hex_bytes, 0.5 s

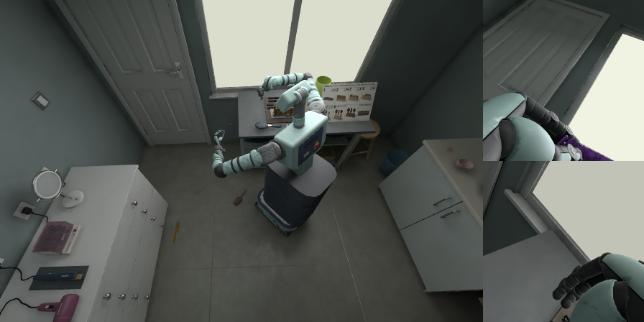R 111 1004 1287, -9 99 -6, -23 4 97, 26, tips 12 20 105, 18 59 105, 4 59 106. L -182 1131 1051, 61 -19 77, 74 49 -47, 0, tips 13 -35 105, 18 -45 105, 4 -46 105. Base. Camera 1996, -3 82 57, 100 4 0

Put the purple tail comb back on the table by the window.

800800800800800800AD5800800800800800800800800800A606B19D55CA7D5BC1FFF800800800800800800800800800800800800
